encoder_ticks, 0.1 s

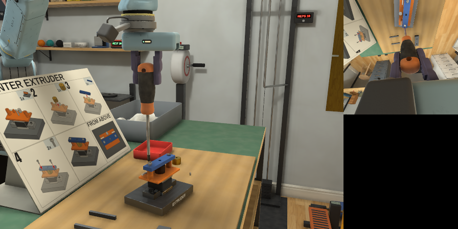R joints 36 46 26 59 -46 94 -136, 637 -263 285, 0 1 -100, 100 6 0, 31. Torso joints 576. Base. Camera 907 -843 361, -32 92 -23, 94 33 0
2463,2569,2340,2720,1523,3117,503,31,576,0,0,2048

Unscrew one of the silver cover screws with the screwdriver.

2459,2569,2337,2714,1519,3127,501,0,576,0,0,2048
